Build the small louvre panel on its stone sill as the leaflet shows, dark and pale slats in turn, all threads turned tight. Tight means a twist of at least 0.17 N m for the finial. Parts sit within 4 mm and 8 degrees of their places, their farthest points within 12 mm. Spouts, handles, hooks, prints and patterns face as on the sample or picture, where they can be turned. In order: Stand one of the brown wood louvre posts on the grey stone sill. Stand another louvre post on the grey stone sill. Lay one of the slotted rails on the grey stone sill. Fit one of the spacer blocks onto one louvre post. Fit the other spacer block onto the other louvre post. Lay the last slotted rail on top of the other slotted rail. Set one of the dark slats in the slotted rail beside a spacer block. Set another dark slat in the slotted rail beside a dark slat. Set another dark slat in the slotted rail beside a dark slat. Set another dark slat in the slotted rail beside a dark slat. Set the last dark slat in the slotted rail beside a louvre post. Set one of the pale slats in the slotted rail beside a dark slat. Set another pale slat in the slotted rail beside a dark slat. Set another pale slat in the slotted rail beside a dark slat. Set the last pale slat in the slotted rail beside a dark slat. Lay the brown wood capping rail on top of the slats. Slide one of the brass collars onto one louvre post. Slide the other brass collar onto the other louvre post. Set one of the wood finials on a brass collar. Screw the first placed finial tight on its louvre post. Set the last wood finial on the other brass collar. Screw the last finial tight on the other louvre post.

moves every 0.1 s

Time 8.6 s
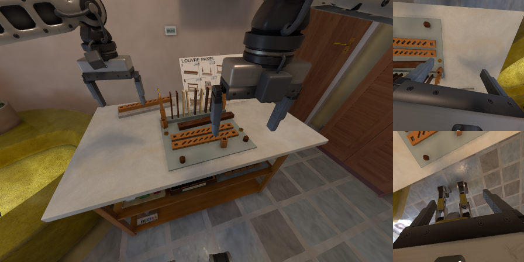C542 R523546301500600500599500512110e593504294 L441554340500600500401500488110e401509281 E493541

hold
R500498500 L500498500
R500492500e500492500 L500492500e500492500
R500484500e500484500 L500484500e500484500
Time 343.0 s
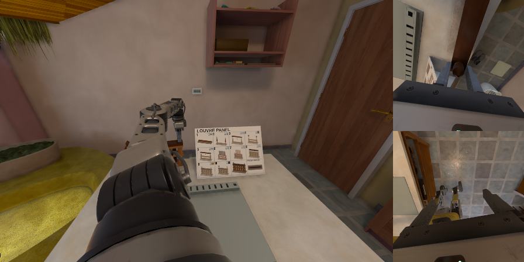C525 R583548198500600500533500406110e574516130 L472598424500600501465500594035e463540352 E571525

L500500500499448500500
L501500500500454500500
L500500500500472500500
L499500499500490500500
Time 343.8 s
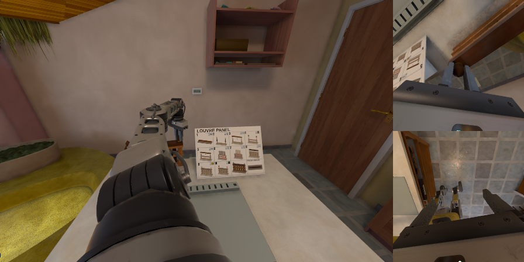C525 R583548198500600500533500406110e574516130 L472598424500600500421500562024e463540352 E571525

hold
L500500500500503500500
L500500500500519500493
L500500500500538500500
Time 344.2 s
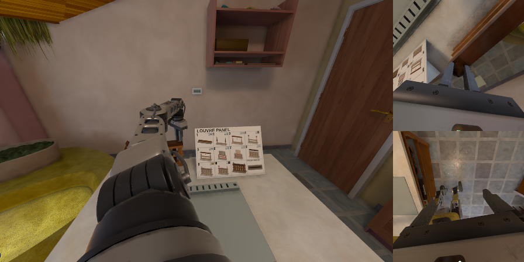C525 R583548198500600500533500406110e574516130 L472598424500600500435500576024e463540352 E571525

L500500500500550500504
L500500500500554500500
L500500500500556500500
L500500500500557500500
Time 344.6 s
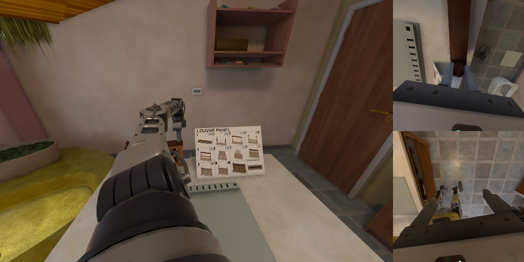C525 R583548198500600500533500406110e574516130 L472598424500600500509500600024e463540352 E571525

L500500500500557500500
L500500500500557500500
L500500499500557500500
L500500499500557500500
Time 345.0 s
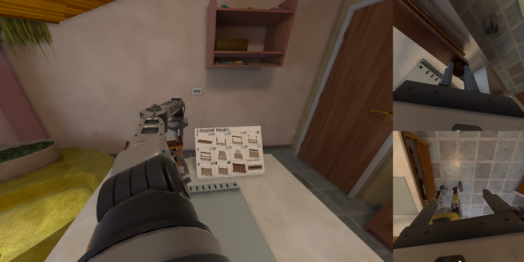C525 R583548198500600500533500406110e574516130 L472598424501600500580499560024e463540352 E571525

L500500500500557501500
L500500500500557501500
L499500500500558500500
L499500500500558500500
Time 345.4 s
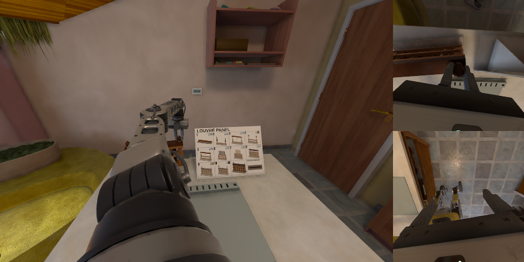C525 R583548198500600500533500406110e574516130 L472598424500600500598500482024e463541352 E571525

L499500500500558500500
L499500500500559500500
L498501500500559500500
L499500500500559500500
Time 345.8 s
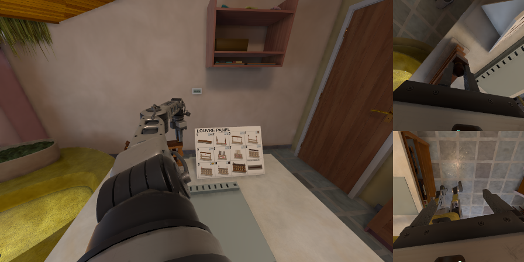C525 R583548198500600500533500406110e574516130 L472598424500600500553500415025e463541352 E571525

L499500500500558500490
L500500500501558500500
L500500500501559500500
L500500500500560500500
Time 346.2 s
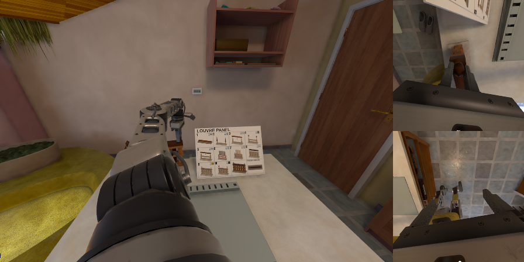C525 R583548198500600500533500406110e574516130 L472598424500600500473500404024e463540352 E571525

L500500500500560500500
L500501501500559500500
L500501500500555500500
L501501500500548500500
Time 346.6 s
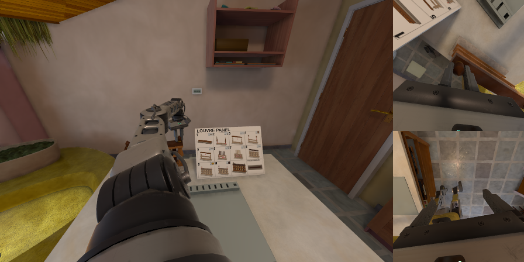C525 R583548198500600500533500406110e574516130 L472598424501600500413501452024e464541352 E571525

L500501500500531500500
L500501500500514500500
hold
hold
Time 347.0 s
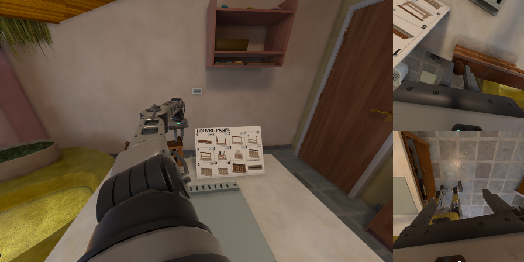C525 R583548198500600500533500406110e574516130 L472598424501600500405500468024e464541352 E571525

L500501500500501500511
hold
hold
hold
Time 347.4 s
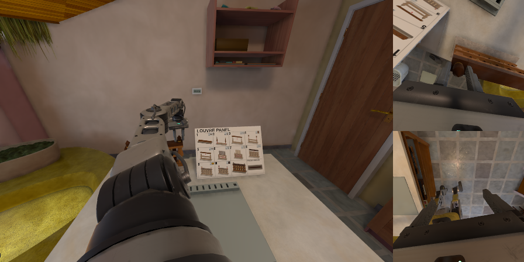C525 R583548198500600500533500406110e574516130 L472598424500600500405500469035e464541352 E571525

hold
hold
hold
hold
hold
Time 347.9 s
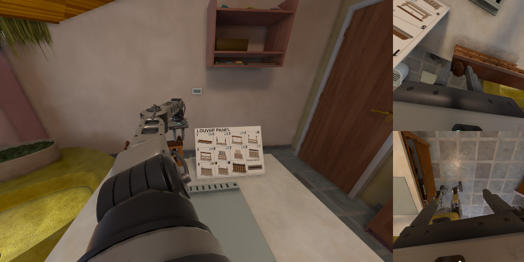C525 R583548198500600500533500406110e574516130 L472598424501600500405500469035e464541352 E571525

L500500501500500500506
hold
L500500500
hold
L500497500
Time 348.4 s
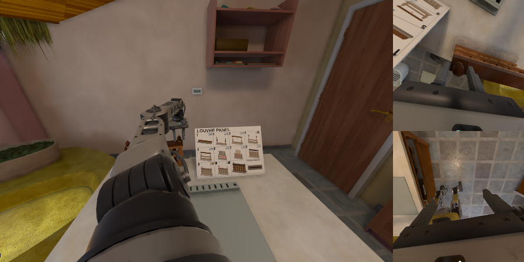C525 R583548198500600500533500406110e574516130 L472598424500600500405500469041e464541352 E571525

L500493500
L500486500
L500478500
L500475500500500500529e502500500
